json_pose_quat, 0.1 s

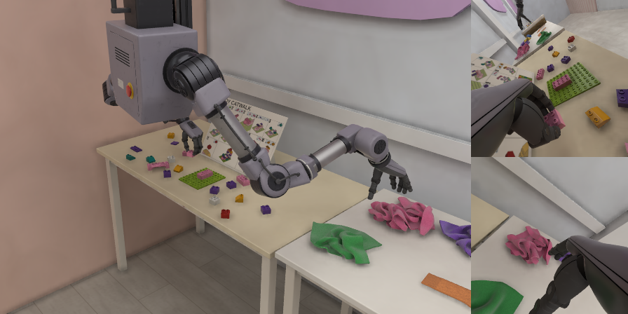R 592 -424 195, 0 0 -100, 100 0 0, 96, tips 15 -12 123, 26 105 124, 5 106 125, -16 106 122, -40 102 103. L 341 463 54, 0 -1 -100, -39 92 -1, 25, tips 15 -25 124, 22 -66 125, 5 -65 126, -12 -43 56, -28 -40 51. Base. Camera -503 -1320 910, 47 78 -41, 86 -51 1
{"right": {"position": [0.592, -0.424, 0.195], "rotation": [0.000, 0.707, 0.707, 0.000], "gripper": 0.096, "thumb": [0.015, -0.012, 0.123], "index": [0.026, 0.105, 0.124], "middle": [0.005, 0.106, 0.125], "ring": [-0.016, 0.106, 0.122], "little": [-0.040, 0.102, 0.103]}, "left": {"position": [0.341, 0.463, 0.054], "rotation": [0.001, 0.199, -0.980, 0.004], "gripper": 0.025, "thumb": [0.015, -0.025, 0.124], "index": [0.022, -0.066, 0.125], "middle": [0.005, -0.065, 0.126], "ring": [-0.012, -0.043, 0.056], "little": [-0.028, -0.040, 0.051]}, "base": [0.000, 0.000, 0.000]}

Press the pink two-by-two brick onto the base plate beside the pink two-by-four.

{"right": {"position": [0.592, -0.425, 0.195]}, "left": {"position": [0.357, 0.415, 0.054], "rotation": [0.002, 0.167, -0.986, 0.002], "gripper": 0.011, "thumb": [0.019, -0.061, 0.110], "index": [0.021, -0.048, 0.119], "middle": [0.005, -0.045, 0.117], "little": [-0.027, -0.040, 0.051]}}
